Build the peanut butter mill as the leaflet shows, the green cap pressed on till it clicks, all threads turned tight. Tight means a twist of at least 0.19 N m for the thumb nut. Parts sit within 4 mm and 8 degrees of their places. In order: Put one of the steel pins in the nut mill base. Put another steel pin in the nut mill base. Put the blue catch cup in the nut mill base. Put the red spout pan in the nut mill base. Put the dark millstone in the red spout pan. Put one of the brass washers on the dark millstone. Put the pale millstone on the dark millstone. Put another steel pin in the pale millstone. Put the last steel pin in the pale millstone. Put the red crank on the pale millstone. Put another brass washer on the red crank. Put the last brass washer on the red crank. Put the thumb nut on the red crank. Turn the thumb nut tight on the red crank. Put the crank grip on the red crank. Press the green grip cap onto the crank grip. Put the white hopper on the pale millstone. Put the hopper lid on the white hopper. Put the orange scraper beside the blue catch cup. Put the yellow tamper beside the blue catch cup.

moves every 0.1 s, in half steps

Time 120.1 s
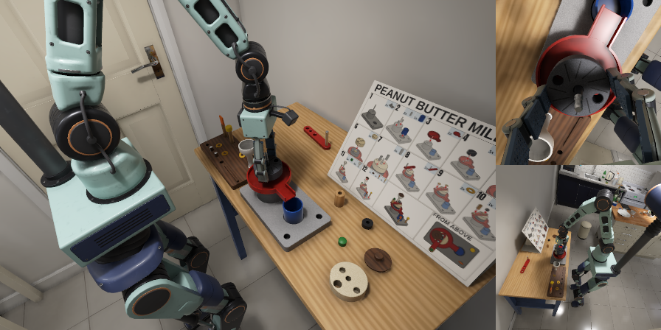C541 R492629389501600500469500405077e442487384

R500510500
hold
hold
hold
R500500500
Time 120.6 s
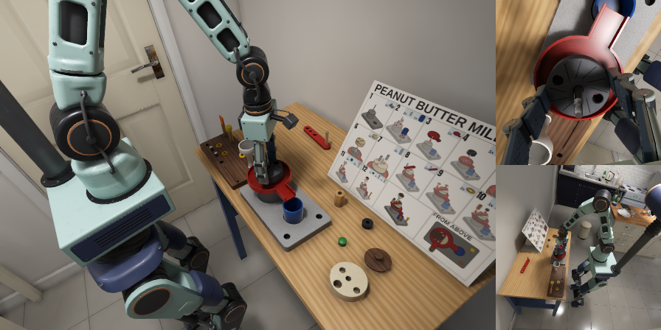C541 R492631389501600500469501405077e444487385

R500504500
R500508500
R500508500
R500508500
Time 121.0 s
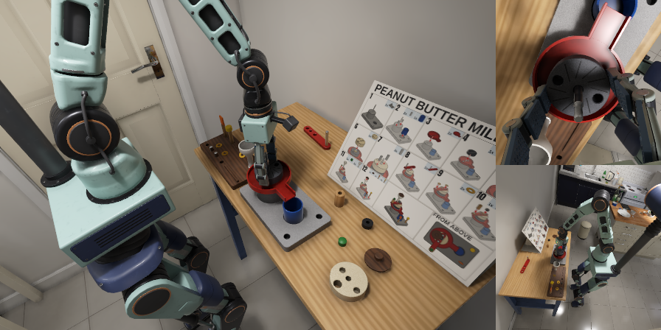C541 R492633389501600500469500405077e445488385

R500508500
R500506500
hold
hold
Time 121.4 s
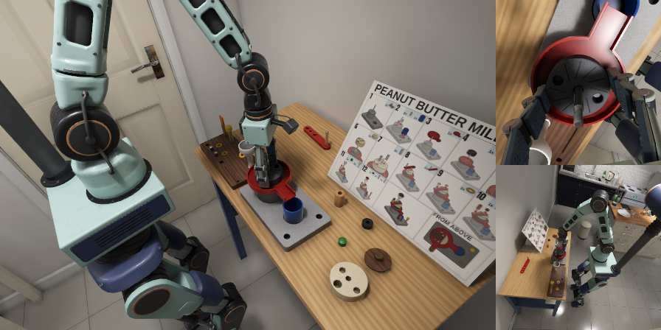C541 R492634389501600500469501405077e446489385

R500502500499500502510
R500502500499500502508
hold
hold
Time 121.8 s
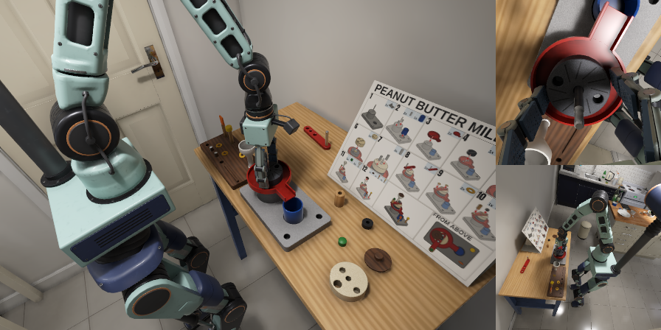C541 R492634389500600500469500405085e447489386

R500496500
R500484500
R500468500500496500500
R498440504501484503500
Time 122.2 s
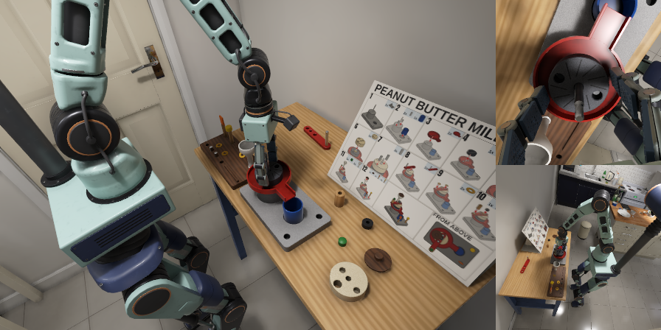C541 R492631389500600500470500405085e444487385

R496416507501468507500
R492412516502458510500
R487422525503452513500
R481440542500448513500
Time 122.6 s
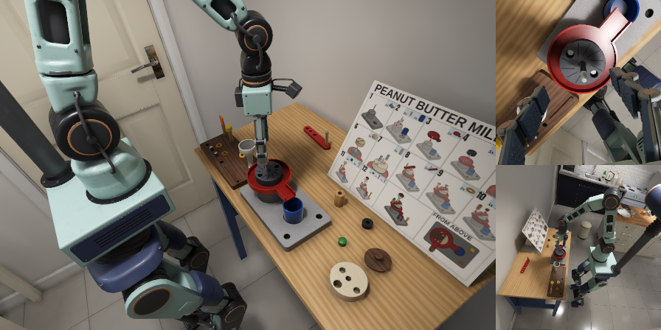C541 R490613392494600501498500400085e433482378

R474460552497450514500
R469482561497450514500
R469502561497450514460
R469516561495450513460
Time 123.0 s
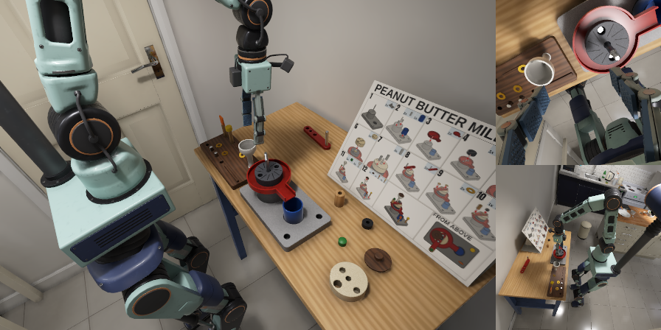C541 R484608404485599494536500407083e433482381

R472524560495450511460
R471528557495450511460
R471532557495452511472e517524556
R470534559493452510500e514528561
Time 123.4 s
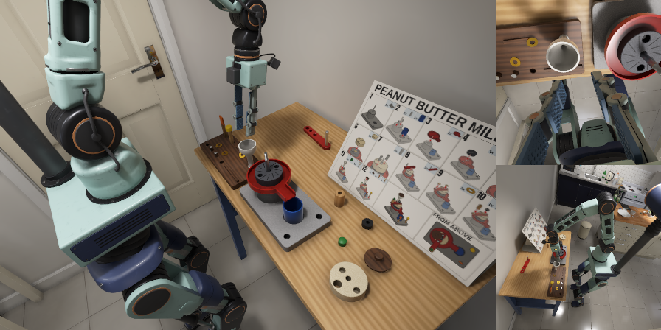C541 R477614417481597483567500426032e437487392

R469536561492452507500
R469538561492454507500
R469540561493456505500
R477540549494468504500
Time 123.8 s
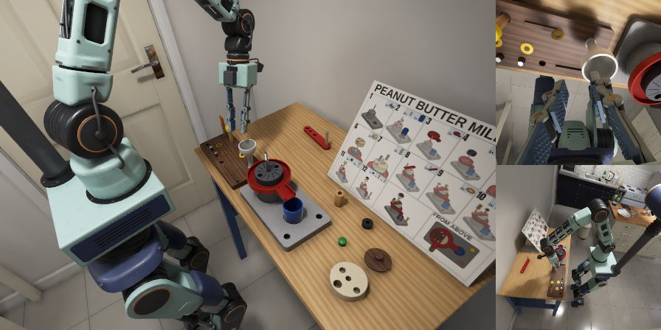C541 R471622430485594470589500454032e440494405

R486540533496478503500
R495554515
R498570504
R500576500
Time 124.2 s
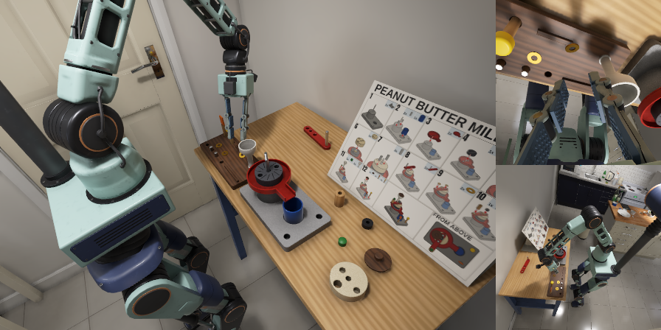C541 R469634435486593467593500463032e443502414

R500572500501500498500
R500554500
R500532500
R502512501
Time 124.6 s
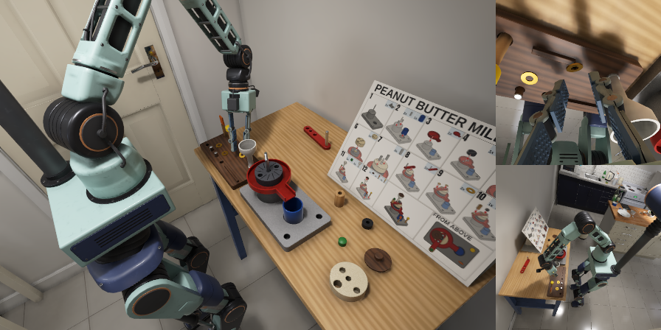C541 R469646435487593467593500463032e446509419

R500504500
R500500500
hold
R500500500
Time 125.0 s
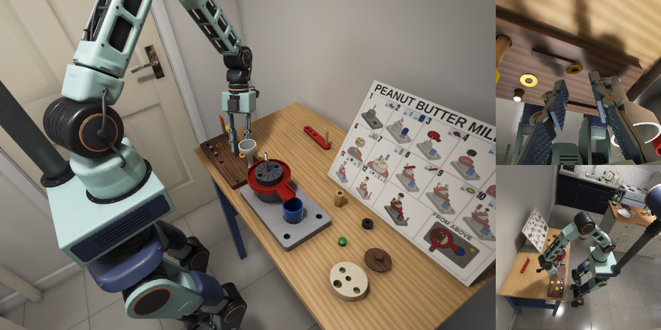C541 R469647435487594467593500463032e446509419

R500510500499502502500
R500522500497506501500
R500522500
R500516500500502500500
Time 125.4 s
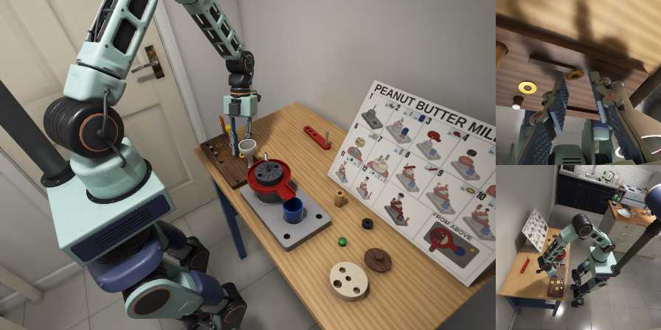C541 R469650435486593466592500460032e448512421

R500508500
R500504500
hold
R500500500500500500488
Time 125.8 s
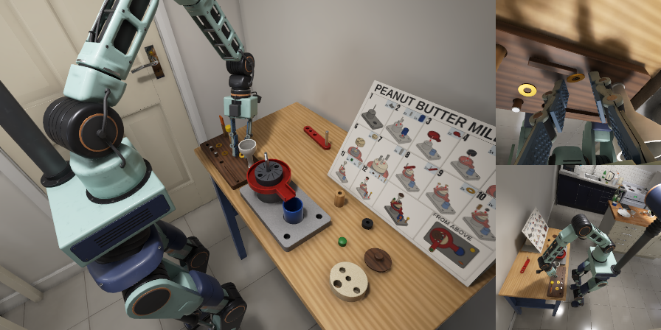C541 R469651435486593466592500460032e448512421

hold
hold
hold
R500500500500500500496
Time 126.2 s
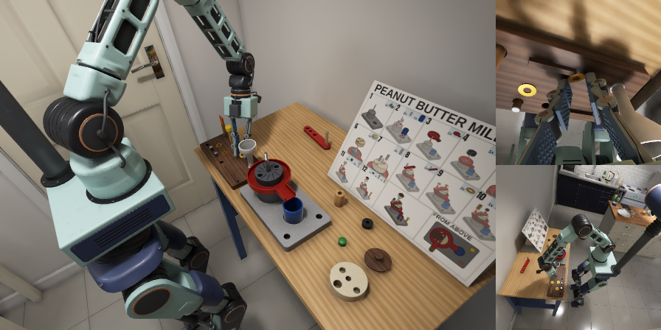C541 R469651435486593466592500460022e448512421

hold
hold
R500486500
R500470500
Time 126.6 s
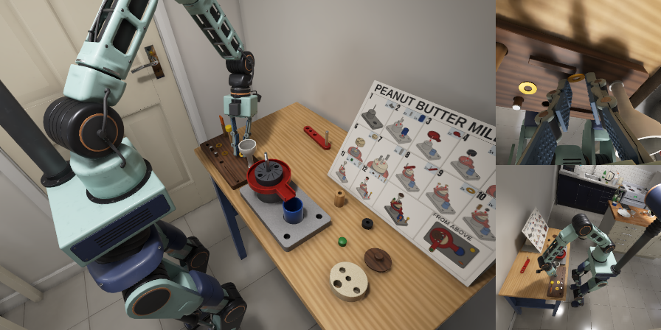C541 R469649435486593467592500460022e448512421

R498446499
R498424499
R498408499497500501500
R502400496494500504500
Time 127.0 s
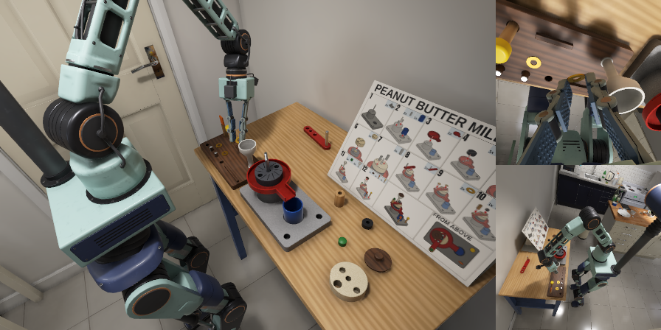C541 R468632434486593466592500460022e443502414

R509400487488500505500
R514406471483500507500
R526418453479500510500
R535430435477500511500
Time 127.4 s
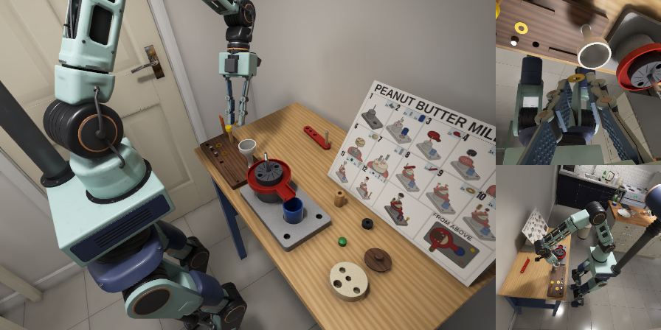C541 R472613427481588456592500461022e440496407

R542448422474498512500
R547462416472498511500
R550474411472498511500
R550484411475498510500
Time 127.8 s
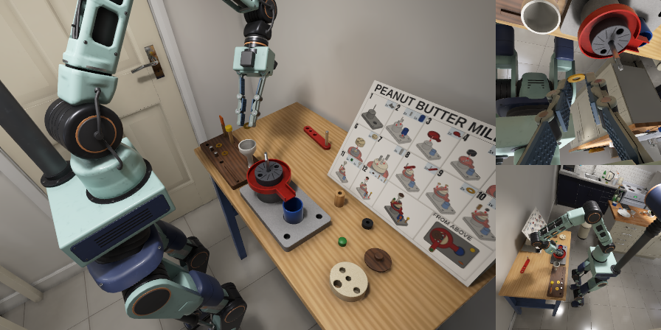C541 R482605409475576440592500461022e446498406

R548492410476498508500
R545502415479498507500
R533520434483500507500
R523532455488500505500
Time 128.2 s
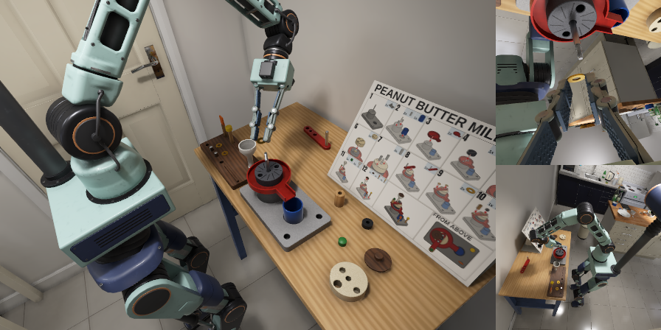C541 R491607393471565430592500461022e454503407

R514532476492498503500
R506524492
R501512498
hold
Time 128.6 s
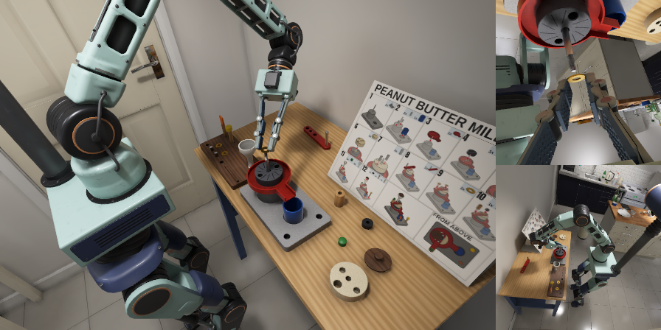C541 R492611391471563428593500462022e457507409

hold
R499506502
R499514502
R500520500
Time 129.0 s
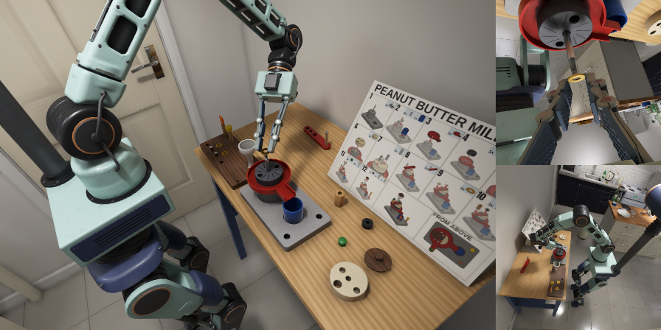C541 R492613391471563428593500462022e457508409

R500526500
R500534500
R500540500
R500542500
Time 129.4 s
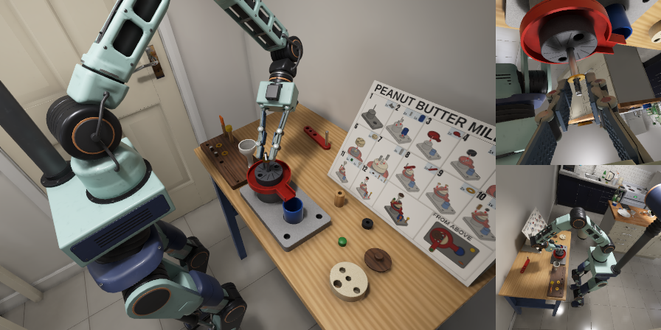C541 R492621391471563428593500462022e460512411

R500540500
R500536500500500500500
R500530500
R500522500
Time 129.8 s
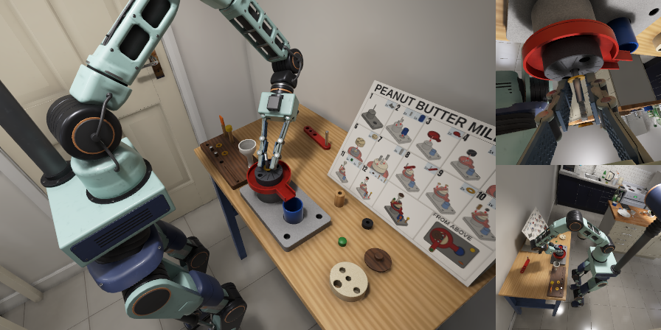C541 R492628391471563428593500462022e462517414

R500512500
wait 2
R500500500
hold
R500500500500500500510
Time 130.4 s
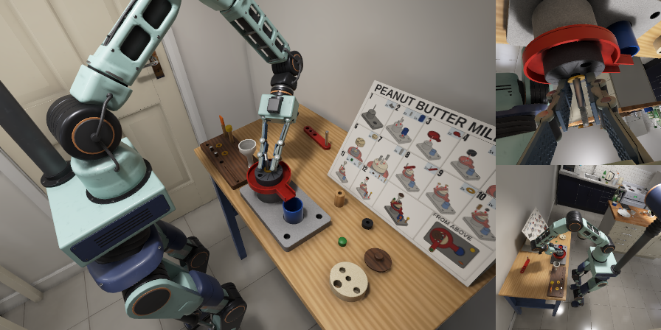C541 R492629391471563428593500462022e463518414

hold
hold
hold
R500498500
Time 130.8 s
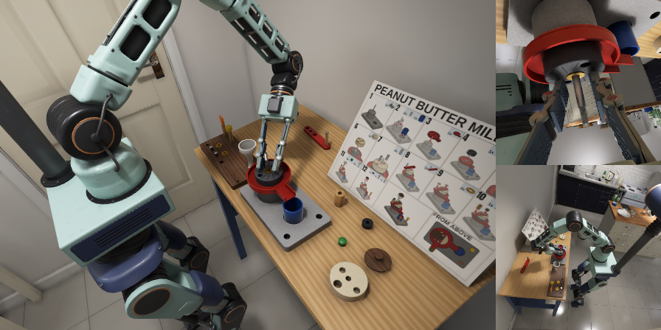C541 R492629391471563428593500462032e463518414

R500486500
R500468500
R500438500
R500416500500500500540
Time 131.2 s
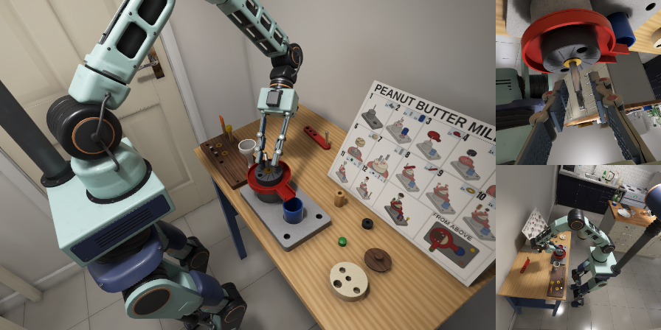C541 R492622391471563428593500462032e460513412

R498410499500500500540
R499418497498500499540
R504440493500500500540
R507464486502502501540
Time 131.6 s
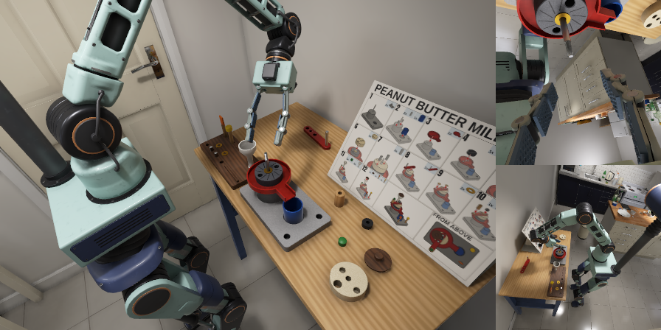C541 R492605390472564429593499463070e454503406

R519494463505504498500
R530518441512506495500
R539538423520508492500
R542548416526508488500
